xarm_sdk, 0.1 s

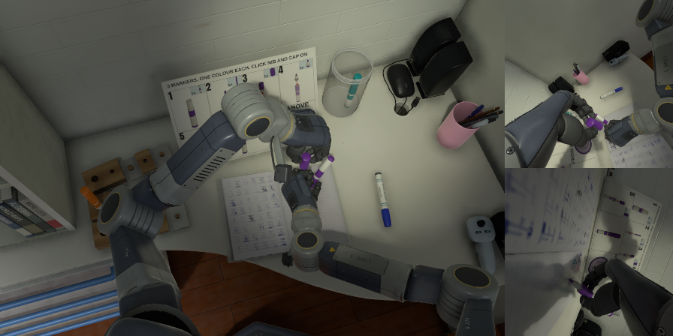R 547 40 44, 74 -43 -53, 50 87 -1, 13, tips 15 32 124, 23 61 125, 7 60 126, -10 43 56, -22 42 51. L 499 76 274, -1 0 -100, -50 87 0, 11, tips 16 -34 125, 24 -61 125, 6 -58 125, -11 -43 56, -22 -42 51. Base. Camera 98 96 1132, 38 8 -92, 23 -97 1
right.set_servo_cartesian([546.7, 40.4, 43.9, -179.4, 58.2, 150.6])
right.set_gripper_position(118)
right.move_thumb(15.1, 32.5, 124.4)
right.move_index(23.1, 61.5, 124.7)
right.move_middle(6.8, 60.1, 125.7)
right.move_ring(-9.7, 42.6, 55.9)
right.move_little(-22.0, 42.0, 50.6)
left.set_servo_cartesian([498.9, 75.5, 274.4, 179.8, -0.5, -150.0])
left.set_gripper_position(95)
left.move_thumb(15.6, -33.9, 124.7)
left.move_index(23.9, -61.1, 125.2)
left.move_middle(6.2, -58.2, 125.5)
left.move_ring(-10.5, -43.0, 55.7)
left.move_little(-22.2, -42.1, 50.9)
base.move(0.0, 0.0, 0.0)

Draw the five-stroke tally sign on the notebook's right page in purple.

right.set_servo_cartesian([550.0, 32.0, 44.1, -179.4, 58.1, 150.6])
right.set_gripper_position(2)
right.move_thumb(14.9, 46.3, 120.4)
right.move_index(22.7, 56.7, 123.3)
right.move_middle(5.8, 52.1, 122.4)
right.move_ring(-9.8, 42.8, 55.7)
right.move_little(-21.7, 42.1, 50.5)
left.set_servo_cartesian([499.0, 75.4, 274.5, 179.7, -0.5, -150.0])
left.set_gripper_position(0)
left.move_thumb(16.0, -45.0, 121.6)
left.move_index(22.0, -53.5, 123.3)
left.move_middle(5.5, -54.4, 124.4)
left.move_ring(-10.7, -43.2, 55.3)
left.move_little(-21.8, -42.1, 51.0)
